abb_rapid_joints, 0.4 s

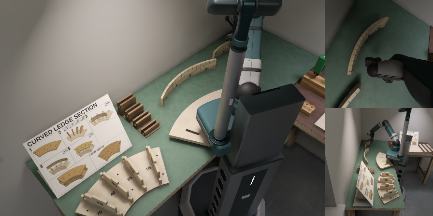R joints 24 42 89 50 64, 574 -193 122, -2 60 -80, 2 -80 -60, 0, tips 55 49 67, 20 35 73, 6 36 72. Torso joints 697. Base. Camera -753 654 1322, 63 -21 -75, -32 -95 0
MoveAbsJ [24.5,41.7,88.8,49.5,64.0], vmax, fine, tool0;
g_MoveTo 0.0;
Set_thumb [54.6,48.7,67.0];
Set_index [19.6,35.2,73.4];
Set_middle [5.8,35.6,72.3];
Set_torso [697.0];
Set_base [0.0,0.0,0.0];

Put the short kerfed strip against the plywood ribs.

MoveAbsJ [24.4,41.5,89.0,49.4,64.1], vmax, fine, tool0;
Set_thumb [54.2,49.1,67.4];
Set_index [19.6,35.1,73.3];
Set_middle [5.5,35.6,72.4];
Set_base [20.8,-0.2,-1.2];
